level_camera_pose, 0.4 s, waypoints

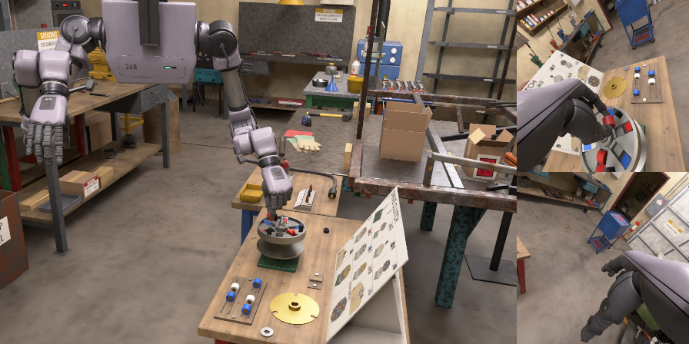R -474 378 1069, 0 100 0, 14 0 -99, 96, tips 15 -12 123, 26 105 124, 5 106 125, -16 106 122, -40 102 103. L 65 604 1232, 1 100 0, -41 0 91, 5, tips 14 -32 124, 22 -59 125, 5 -45 63, -12 -43 56, -28 -40 51. Base. Camera 778, 1 36 93, 100 -4 0
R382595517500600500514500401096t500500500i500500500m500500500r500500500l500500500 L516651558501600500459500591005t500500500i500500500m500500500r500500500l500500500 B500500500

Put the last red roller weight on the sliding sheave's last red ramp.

L517657559501600501459499591000t503489497i499511496
